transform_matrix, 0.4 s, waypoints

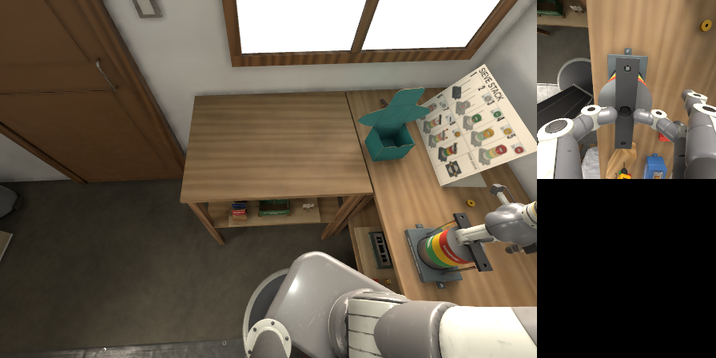R 435 -224 208, -2 -1 -100, 55 -84 -1, 24, tips 0 -26 159, 30 98 175, 0 20 160, -30 95 176. Base. Camera -4 190 874, 41 24 -88, 51 -86 0
matrix: 0.835 0.550 -0.022 0.435 0.550 -0.835 -0.006 -0.224 -0.022 -0.007 -1.000 0.208; gripper: 0.024; thumb: 0.000 -0.026 0.159; index: 0.030 0.098 0.175; middle: 0.000 0.020 0.160; ring: -0.030 0.095 0.176
base: 0.000 0.000 0.000

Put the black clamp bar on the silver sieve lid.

matrix: 0.835 0.550 -0.022 0.439 0.550 -0.835 -0.006 -0.222 -0.022 -0.007 -1.000 0.200; gripper: 0.010; thumb: 0.000 -0.017 0.154; index: 0.030 0.098 0.176; middle: 0.000 0.005 0.152
